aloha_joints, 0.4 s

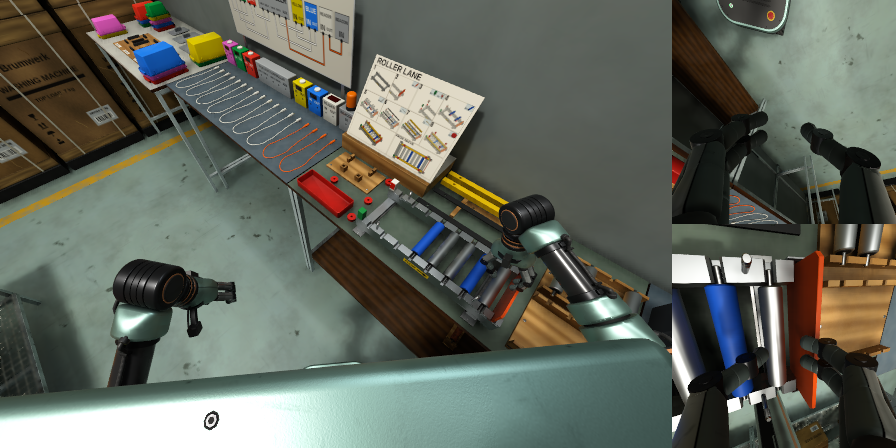R joints -6 46 107 35 -113 148, 333 -479 97, -25 -24 -94, -71 -61 34, 34, tips 0 -26 145, 12 25 146, -12 25 146. L joints -19 19 140 17 -107 -66, 331 270 129, 21 0 -98, -15 99 -3, 36, tips 0 27 145, 12 -26 146, -12 -26 147. Torso joints 891. Base. Camera 123 -6 731, 55 -5 -83, -8 -100 0
[-0.336, 0.332, 2.444, 0.294, -1.861, -1.150, 0.28, 0.000, 0.027, 0.145, 0.012, -0.026, 0.146, -0.012, -0.026, 0.147, -0.107, 0.804, 1.870, 0.605, -1.965, 2.590, 0.27, 0.000, -0.026, 0.145, 0.012, 0.025, 0.146, -0.012, 0.025, 0.146, 0.891, 0.000, 0.000, 0.000]

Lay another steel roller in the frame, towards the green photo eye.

[-0.335, 0.334, 2.442, 0.296, -1.861, -1.149, 0.29, 0.000, 0.027, 0.145, 0.012, -0.026, 0.146, -0.012, -0.026, 0.147, -0.244, 1.228, 1.749, 1.054, -1.599, 2.602, 0.27, 0.000, -0.026, 0.145, 0.012, 0.026, 0.146, -0.012, 0.026, 0.146, 0.891, 0.000, 0.000, 0.000]
